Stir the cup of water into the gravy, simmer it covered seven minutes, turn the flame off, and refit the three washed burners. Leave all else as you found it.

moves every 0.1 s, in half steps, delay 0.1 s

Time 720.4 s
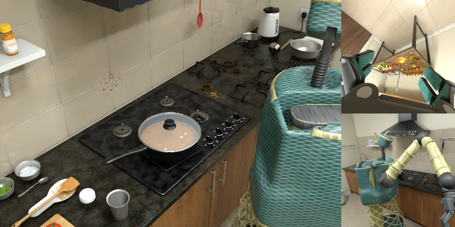C535 R820701603564577493511500599112e678603611

B500500577
B500500580
B500500582
B500500583
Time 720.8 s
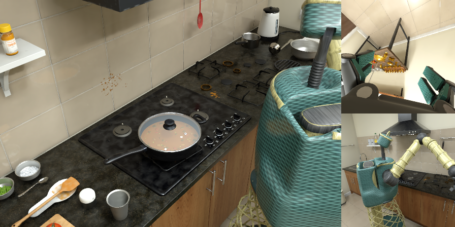C535 R792701645564577508488500599112e652603620

B500500583
R497498500 B500500582
B500500581
B500500578
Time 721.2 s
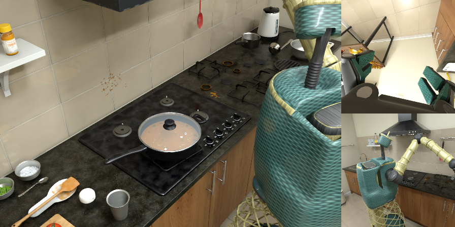C535 R752701681560577523464500593112e622604623

B500500574
B500500569
R502500499 B500500564
B500500558
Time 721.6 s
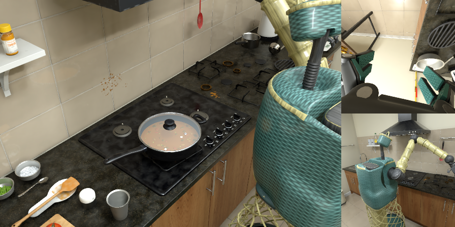C535 R711701704553577536444500583112e596604619

R503500498 B500500552
B500500544
B500500536
R502498499 B500500528
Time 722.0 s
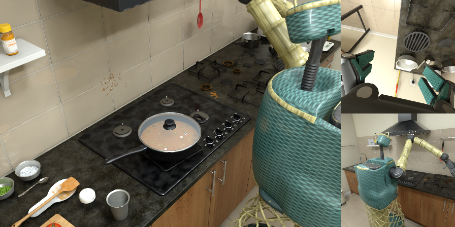C535 R681701714548577543433500574112e579603613

B500500519
R503498498 B500500510
R504500499
hold
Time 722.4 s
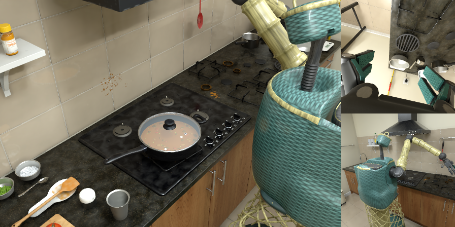C535 R670700716545577546429500571112e572603609

hold
hold
hold
hold
